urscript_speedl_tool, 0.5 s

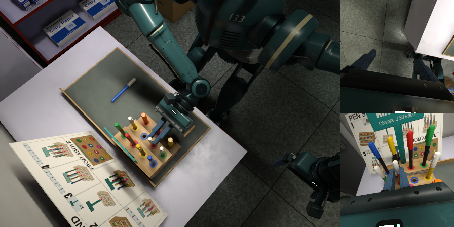R -63 676 168, -65 38 -66, -71 0 70, 13. L 329 636 44, 0 100 0, -72 0 69, 110. Base. Camera 824, -2 94 35, 100 2 0

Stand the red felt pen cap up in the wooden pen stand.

speedl(in_tool([-0.001, 0.000, 0.000, 0.02, 0.00, 0.00]), a=5) # right
rq_move(199) # right
speedl(in_tool([0.000, 0.000, 0.000, 0.00, 0.00, 0.00]), a=5) # left
rq_move(0) # left
set_base([0.000, 0.000, 0.000])
